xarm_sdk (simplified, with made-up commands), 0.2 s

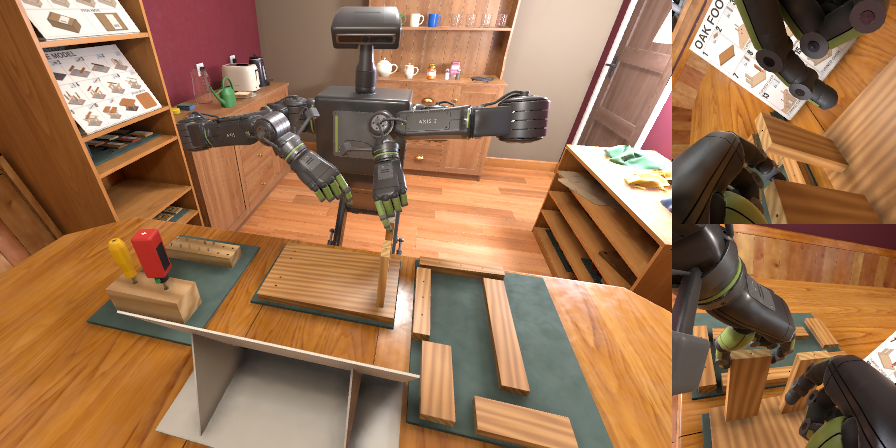R 366 -3 1006, -28 32 -91, 59 80 10, 45, tips 15 6 121, 15 89 123, 6 43 74, -10 40 66, -22 39 59. L 376 131 966, -1 29 -96, -100 -1 1, 37, tips 15 -11 124, 15 -81 125, 6 -45 63, -10 -43 56, -22 -42 51. Base. Camera 1055 164 1397, -81 -20 -56, -24 97 0
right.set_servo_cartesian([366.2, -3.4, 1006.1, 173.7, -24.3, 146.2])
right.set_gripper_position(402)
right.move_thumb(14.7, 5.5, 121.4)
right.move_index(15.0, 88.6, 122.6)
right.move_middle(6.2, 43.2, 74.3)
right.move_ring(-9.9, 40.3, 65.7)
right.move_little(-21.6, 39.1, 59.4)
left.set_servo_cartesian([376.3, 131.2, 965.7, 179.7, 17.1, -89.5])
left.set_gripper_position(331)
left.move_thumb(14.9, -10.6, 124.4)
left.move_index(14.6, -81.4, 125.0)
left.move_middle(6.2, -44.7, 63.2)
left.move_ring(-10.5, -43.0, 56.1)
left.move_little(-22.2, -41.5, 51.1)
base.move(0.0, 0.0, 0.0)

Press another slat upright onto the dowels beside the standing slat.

right.set_servo_cartesian([366.7, 11.6, 1005.2, 173.7, -24.2, 146.2])
right.set_gripper_position(401)
right.move_thumb(13.9, 5.7, 121.6)
right.move_index(14.8, 89.0, 122.7)
right.move_middle(6.1, 43.2, 74.4)
right.move_ring(-9.9, 40.2, 65.3)
right.move_little(-21.4, 39.2, 59.4)
left.set_servo_cartesian([375.5, 132.4, 988.2, 179.5, 16.0, -91.1])
left.set_gripper_position(372)
left.move_thumb(14.9, -6.6, 124.4)
left.move_index(14.7, -85.3, 125.0)
left.move_middle(6.2, -44.7, 63.1)
left.move_ring(-10.2, -43.0, 56.3)
left.move_little(-21.6, -41.7, 51.7)
base.move(-0.1, -0.1, 0.0)
